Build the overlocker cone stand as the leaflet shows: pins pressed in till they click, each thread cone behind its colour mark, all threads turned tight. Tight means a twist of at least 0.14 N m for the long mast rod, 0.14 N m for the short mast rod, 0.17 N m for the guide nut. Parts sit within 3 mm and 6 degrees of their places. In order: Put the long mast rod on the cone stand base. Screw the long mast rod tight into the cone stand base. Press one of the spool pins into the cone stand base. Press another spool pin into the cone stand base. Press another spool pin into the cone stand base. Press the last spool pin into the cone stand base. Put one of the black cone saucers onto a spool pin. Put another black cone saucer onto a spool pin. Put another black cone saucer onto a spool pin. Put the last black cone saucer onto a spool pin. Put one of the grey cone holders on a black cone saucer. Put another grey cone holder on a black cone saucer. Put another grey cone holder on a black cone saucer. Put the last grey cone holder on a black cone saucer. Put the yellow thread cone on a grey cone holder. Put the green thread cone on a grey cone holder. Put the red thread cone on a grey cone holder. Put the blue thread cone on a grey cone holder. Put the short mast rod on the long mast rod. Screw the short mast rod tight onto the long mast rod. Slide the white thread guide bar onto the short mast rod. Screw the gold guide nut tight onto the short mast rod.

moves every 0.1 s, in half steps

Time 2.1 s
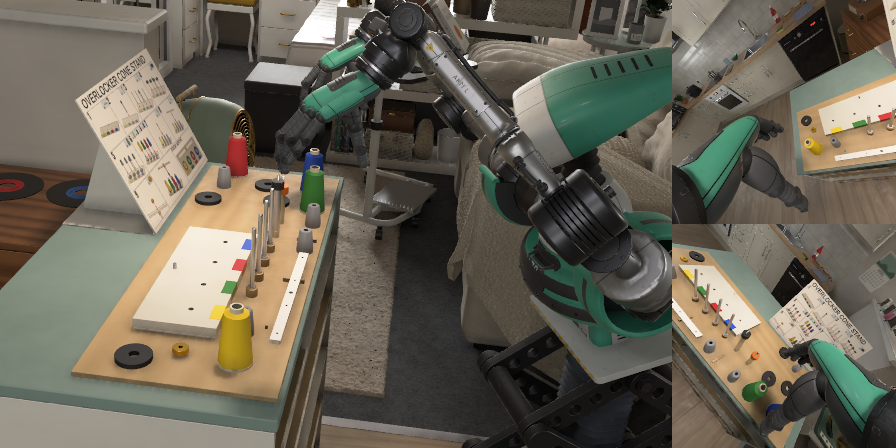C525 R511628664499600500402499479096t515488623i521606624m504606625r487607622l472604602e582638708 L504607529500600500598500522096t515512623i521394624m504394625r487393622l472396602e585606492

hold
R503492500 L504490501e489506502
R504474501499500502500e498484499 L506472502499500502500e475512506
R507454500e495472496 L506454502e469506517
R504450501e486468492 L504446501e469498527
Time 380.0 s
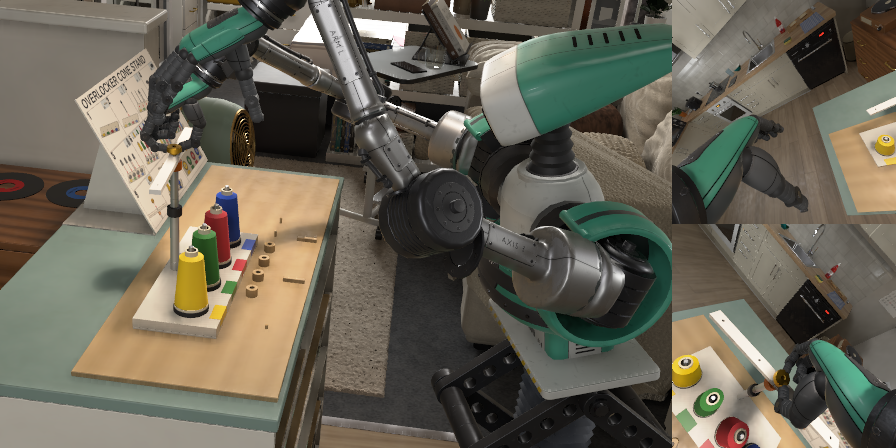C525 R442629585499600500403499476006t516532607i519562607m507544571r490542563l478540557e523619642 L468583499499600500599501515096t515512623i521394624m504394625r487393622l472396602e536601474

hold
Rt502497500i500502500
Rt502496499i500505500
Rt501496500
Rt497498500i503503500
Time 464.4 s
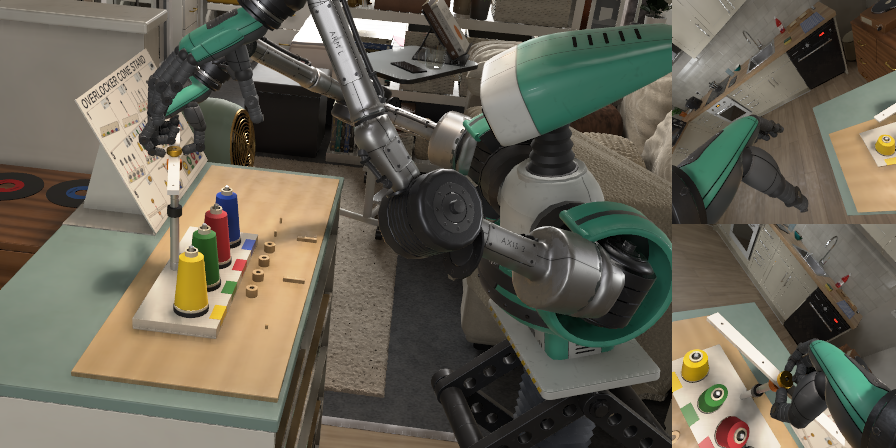C525 R442630584500600500406500466014t517526606i517568608m506543574r491540566l479539559e523620642 L467583499499600501599501515096t515512623i521394624m504394625r487393622l472396602e536601474

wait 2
Ri500499500
Rt501505500i500495500
hold
Ri501495500
Rt500500499i500498498
Rt500504498i501494497m500500497r499500498l500501498
Rt501508496i502491495r500500497l500500497
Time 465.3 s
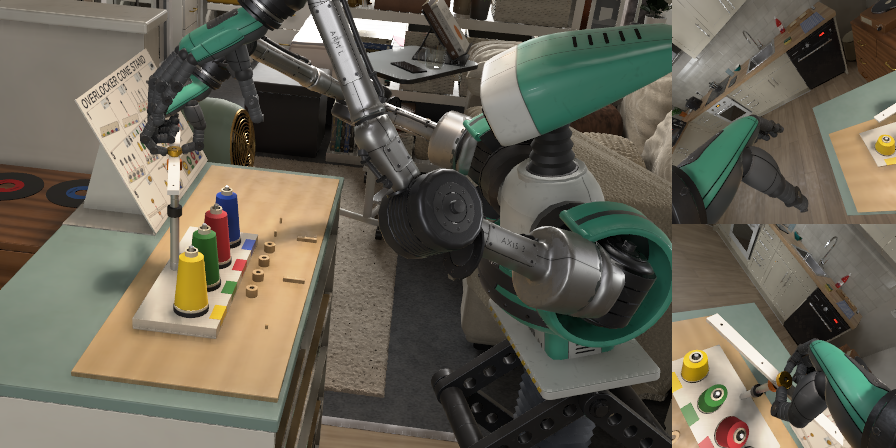C525 R442630584500600500406500466010t517528606i518564608m507544573r490540565l479539558e523619642 L467583499499600501599501515096t515512623i521394624m504394625r487393622l472396602e536601474

Rm500500497
Rt501509497i501491496m500500497r500500497l501500498
Rt501509497m500500497r500500497l501501498
Rm500500497l501501498
Rm500500497r500500497l500500498
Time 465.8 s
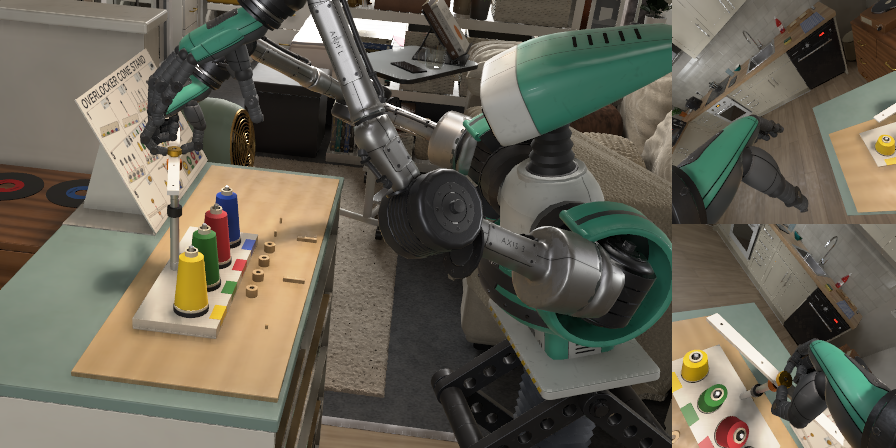C525 R442630584500600500406500466009t517529606i518564607m507544568r491540561l479540555e523619642 L467583499499600501599501515096t515512623i521394624m504394625r487393622l472396602e536601474

Rt501507497i502492497m500500497l500500498
Rt501504498i501495498m500500497r500501497l500500498
Rt501503499i501496499m500500497l500501498
Rt500503499m500501498
Rr499501499l500501499
hold
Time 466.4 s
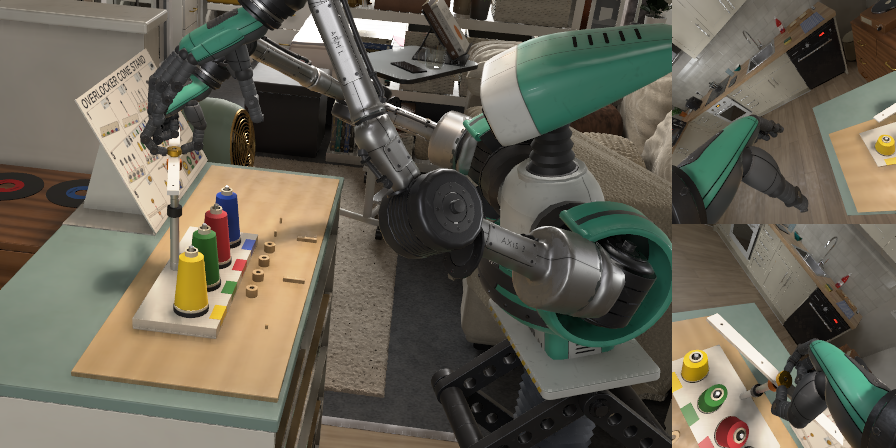C525 R442630584500600499406500466010t517529606i518564608m507545564r490542557l479541552e523619642 L468583499499600501599501515096t515512623i521394624m504394625r487393622l472396602e536601474

hold
Ri501494498r500502499
Rt501504498m500500499
Rl500501499
hold
Rt501511496i501489496
Rt501505498i501496498m500500502r500500501l500499501
Rt500498500i500505500r500499502l501499502
Rt499497500i502505500m500500503r500499503l501499503
Rt494498500i506503500m500500503
Rt489501500i510499500r500500502l500500502
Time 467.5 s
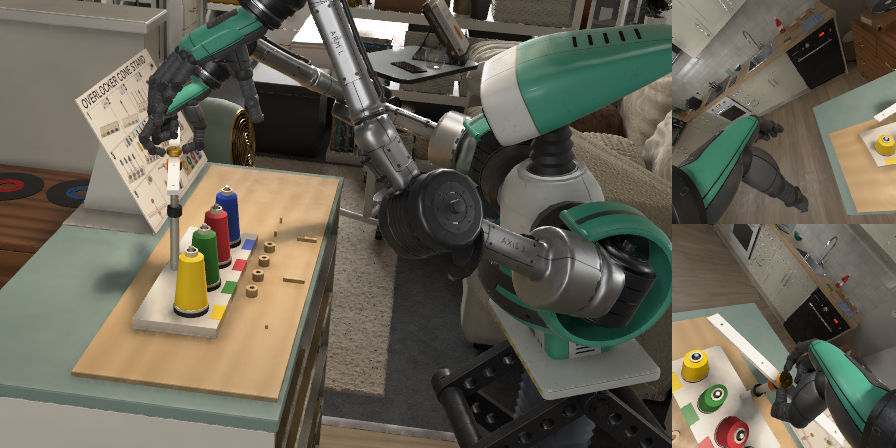C525 R442630584500600499406500466015t516527606i520568608m507545566r490542559l479541553e523619642 L468583499499600501599501515096t515512623i521394624m504394625r487393622l472396602e536601474

Rt487503500i511496500m500500502
Rt492504500i507495500r500500501
Rt499507499i500492499m500500501r500500501l501499501
Rt506511498i495489497m500500501
Rt508512496i493488495r500500501
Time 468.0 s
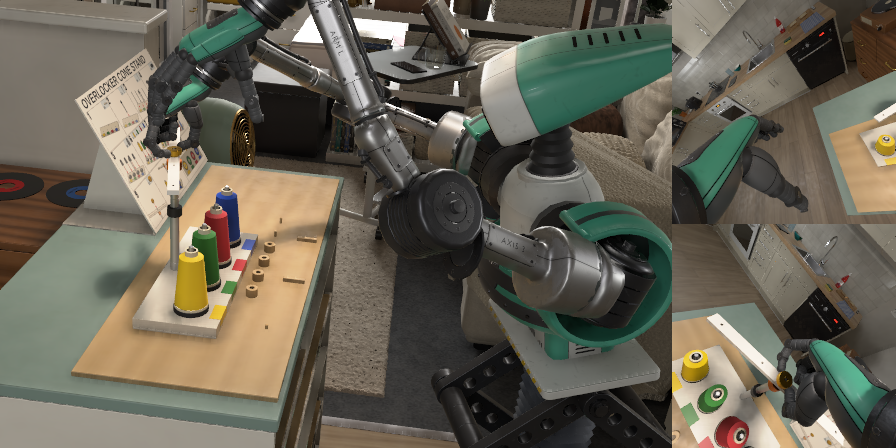C525 R442630584500600500406500466004t505533606i529560608m507545568r490542561l479540555e523619642 L468583499499600501599501515096t515512623i521394624m504394625r487393622l472396602e536601474

Rt509508498i495491496m500500501l500500501
Ri495492496
Rt509507496i495492495
Rt509508496i494492495
Rt509508495i493492495r500499501
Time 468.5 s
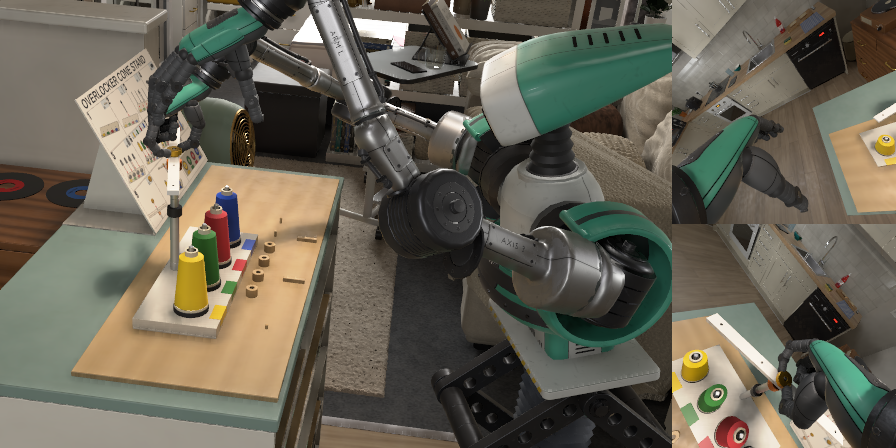C525 R442630584500600499406500466004t510533607i527561608m506545569r490542562l479540556e523619642 L468583499499600501599501515096t515512623i521394624m504394625r487393622l472396602e536601474

Rt509508495m500500501
Rt509508495i495491495
Rt509509495
Rt509509495i498490495
Rt505507496i499492496
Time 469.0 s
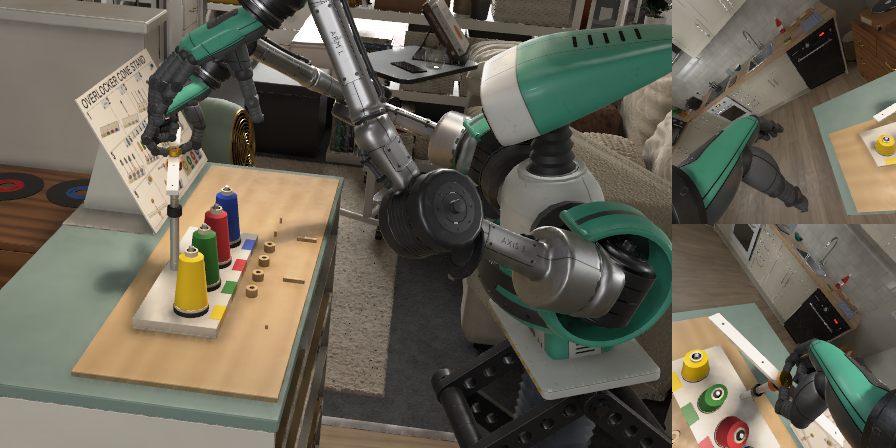C525 R442630584500600499406500465007t514531607i519563609m506545570r490541562l479540556e523620642 L468583499499600501599501515096t515512623i521394624m504394625r487393622l472396602e536601474

Rt505501498i499499499
Rt505496499i499505500
Rt505496499i499505500
Rt502497500
Ri501502500
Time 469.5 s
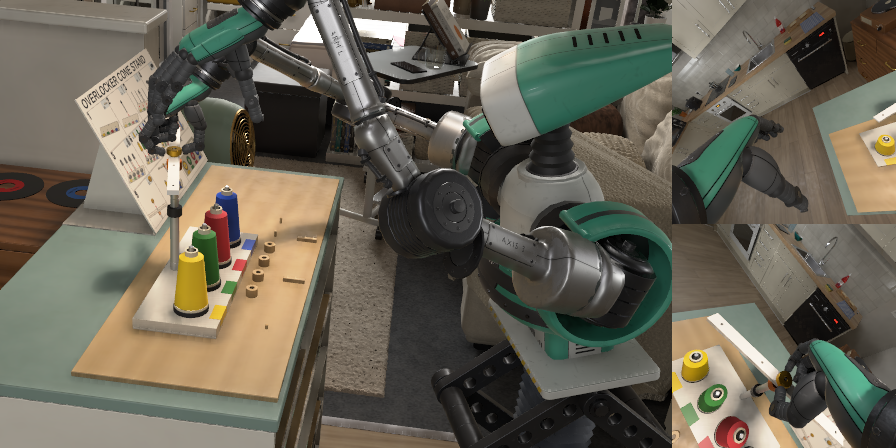C525 R442630584500600499406500466014t519527606i517568608m506545570r490541562l479540556e523620642 L468583499499600501599501515096t515512623i521394624m504394625r487393622l472396602e536601474

hold
Ri499500500
Rt499499500i499500500m500500501r500500501
Rt498498500i499500499m500499504r500500502l500499502
Rl500499503
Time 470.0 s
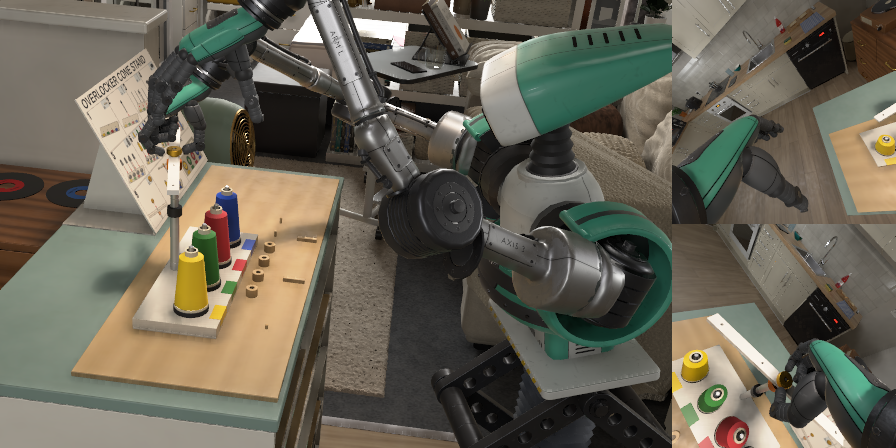C525 R442630584500600500406500466016t518526607i517569608m506544571r490541563l479540557e523619642 L467583499499600501599501515096t515512623i521394624m504394625r487393622l472396602e536601474

R500498500500498500500r500500502
R500500500500490500500
R502502501499482502500r500499501
R500502500499480502500r500499501
R500500500500482500500
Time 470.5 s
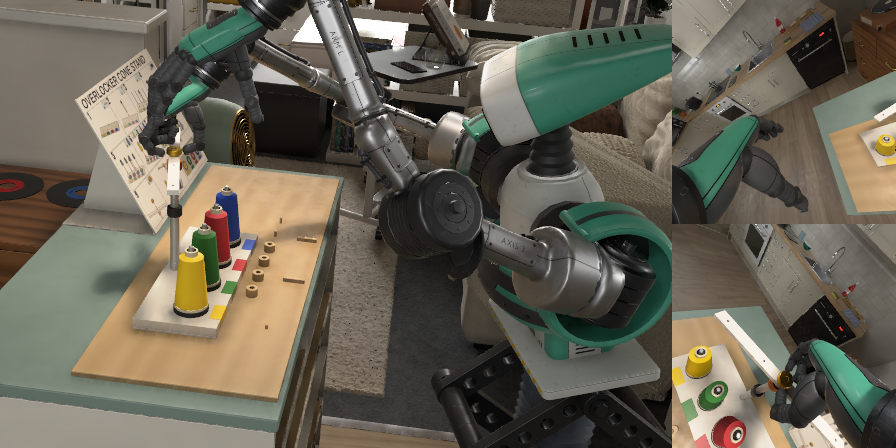C525 R442630584499600499410499457016t517525607i517569607m506544574r490540566l478539559e523620642 L467583499499600501599501515096t515512623i521394624m504394625r487393622l472396602e536601474

hold
R500500500500496500500
hold
R502500501
Rt501504500i501496500
